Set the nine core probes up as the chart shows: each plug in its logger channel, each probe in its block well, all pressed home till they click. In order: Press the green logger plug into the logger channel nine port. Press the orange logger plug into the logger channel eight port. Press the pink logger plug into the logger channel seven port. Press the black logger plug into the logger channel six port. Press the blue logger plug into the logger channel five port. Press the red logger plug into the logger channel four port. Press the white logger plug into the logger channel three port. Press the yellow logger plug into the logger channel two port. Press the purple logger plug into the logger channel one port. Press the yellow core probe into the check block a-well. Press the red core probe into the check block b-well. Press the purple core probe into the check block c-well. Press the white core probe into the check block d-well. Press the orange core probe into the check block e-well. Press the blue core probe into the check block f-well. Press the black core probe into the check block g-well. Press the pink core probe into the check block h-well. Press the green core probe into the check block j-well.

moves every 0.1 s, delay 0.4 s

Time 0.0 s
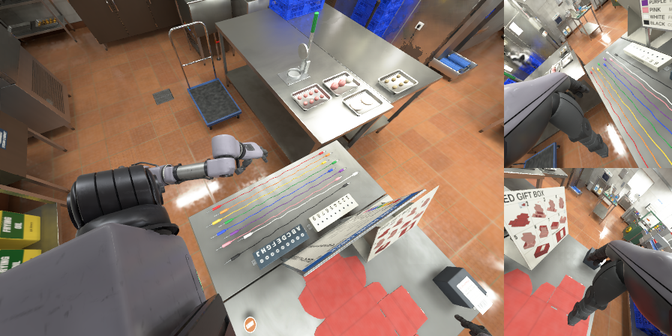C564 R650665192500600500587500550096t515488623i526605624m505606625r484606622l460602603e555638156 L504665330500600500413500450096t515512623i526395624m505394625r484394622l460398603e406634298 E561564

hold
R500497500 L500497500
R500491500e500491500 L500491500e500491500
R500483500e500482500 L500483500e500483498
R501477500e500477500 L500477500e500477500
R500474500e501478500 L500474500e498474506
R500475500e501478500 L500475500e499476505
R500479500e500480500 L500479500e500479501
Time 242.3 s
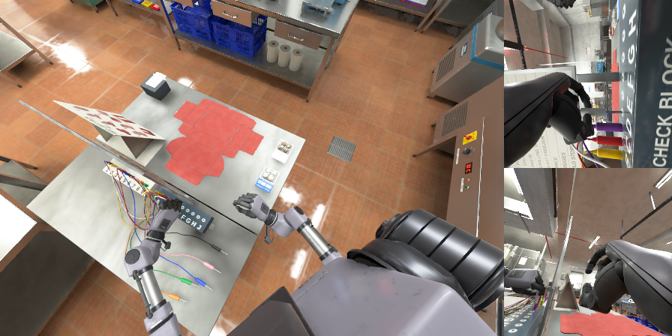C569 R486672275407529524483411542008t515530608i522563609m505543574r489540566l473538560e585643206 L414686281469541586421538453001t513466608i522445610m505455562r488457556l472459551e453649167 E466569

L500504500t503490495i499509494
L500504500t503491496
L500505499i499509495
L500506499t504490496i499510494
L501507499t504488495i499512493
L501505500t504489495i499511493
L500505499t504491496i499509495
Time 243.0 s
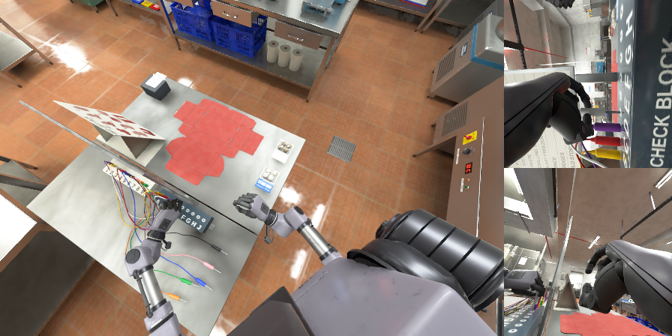C569 R486672275407529524483411542008t515530608i522563609m505543574r489540566l473538560e585643206 L414687282469541586421538453001t513465608i522444610m505455562r488457556l472459551e453649167 E466569

L500506499t504490496i499511494
L500507499t505488495i499512493
L501508499t505486494i499513492
L501509499t506485493i499515491
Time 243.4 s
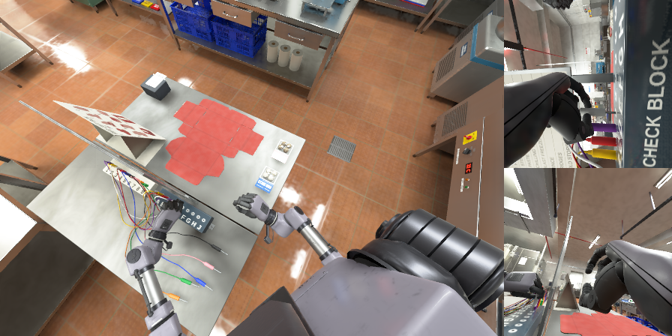C569 R486672275407528524483411542008t515530608i522563609m505543574r489540566l473538560e585643206 L415689281469541586420538453001t512465608i522445610m505455562r488457556l472459551e453649168 E466569

L501509499t507484492i499516489
L500507499
L500507499
L500507499
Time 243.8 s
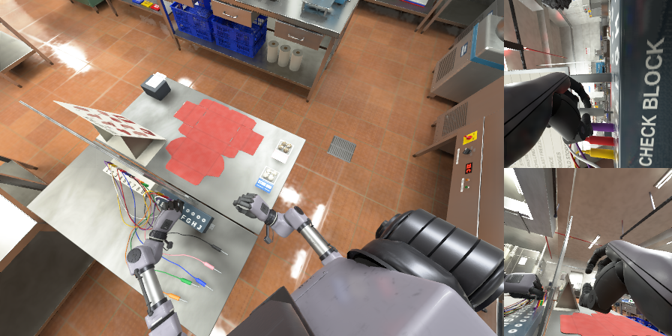C569 R486672275407528524483411542008t515530608i522563609m505543574r489540566l473538560e585643206 L415690281469541586420538453000t512465608i522445609m505455562r488457556l472459551e453649168 E466569

L501507499
L501507499
hold
hold
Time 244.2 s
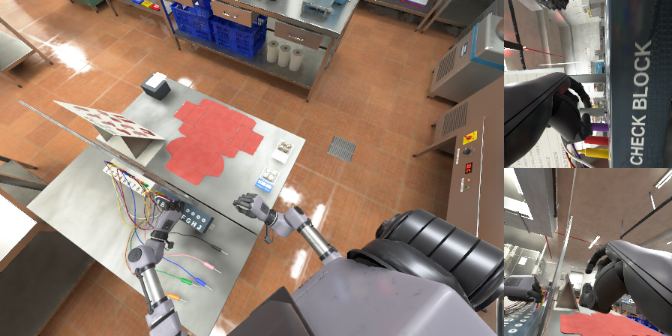C569 R486672275407529524483411542008t515530608i522563609m505543574r489540566l473538560e585643206 L415693281469541586421538453000t511465608i522445609m505455562r488457556l472459551e453649169 E466569

L500502499t505488495i499512493
L500500499t502496499i500505498
L500499499t500501500i500499500
L500498498
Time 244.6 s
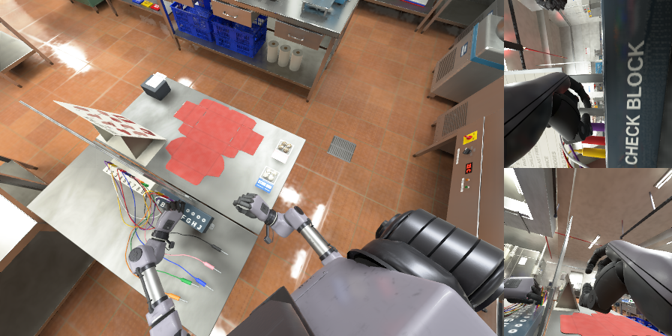C569 R486672275407528524483411542008t515530608i522563609m505543574r489540566l473538560e585643206 L415694281469541586420538453000t511464608i522445609m505455562r488457556l472459551e453649170 E466569

L501497494t500501499
L502495489i500499499
L502493478t500503500i500497500
L502490468499500499500t502504500i501494500m500501503r500501503l500501502
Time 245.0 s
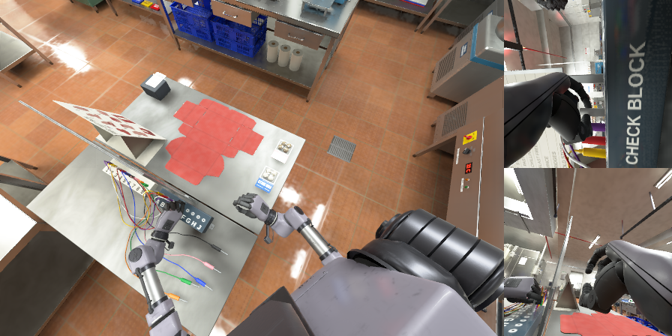C569 R486671275407529524483411542008t515530608i522563609m505543574r489540566l473538560e585643206 L415694281469542586421538453002t511466608i522443610m505455562r488457556l472459551e453649170 E466569

L501490455493498494500t503503501m500501506r500502506l501502505
L501491448487495488500t503502501r500503507l501502506
L500493447484494485500t502501501m500500506r500502506l500502506
L499495450483494484500m500500506r500501504
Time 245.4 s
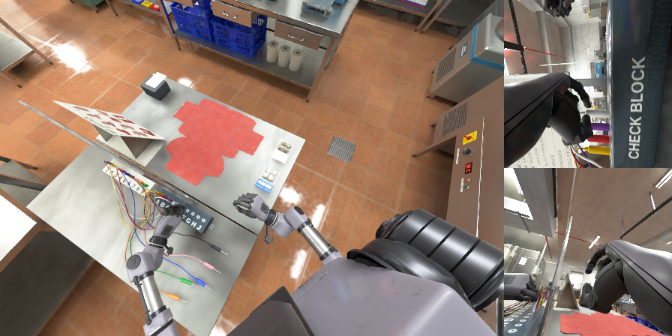C569 R486671275407529524483411542008t515530608i522563609m505543574r489540566l473538560e585643206 L415691274469542585421538453005t511468608i522441609m505455562r488457556l472459551e453649163 E466569

L498497452482494484500t501500500r500500503
L497499454482493484500m500501503l500500501
L497502457482493484500l500500501
L497503457481493483500
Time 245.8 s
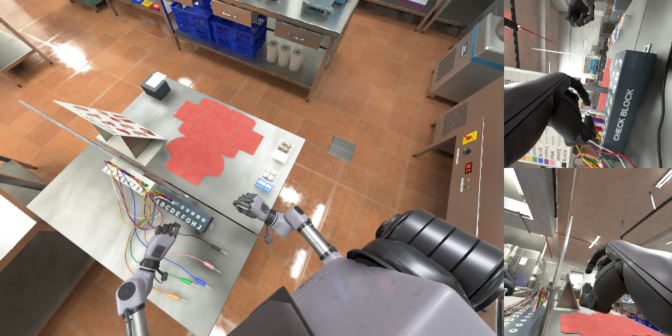C569 R486672275407529524483411542008t515530608i522563609m505543574r489540566l473538560e585643206 L416688252473563573431541440009t514470609i522437610m505456570r489460564l473462558e450640141 E466569

L496504458481493483500m500500501
L496506460481493483500
L496507462481493483500
L496509462481494483500
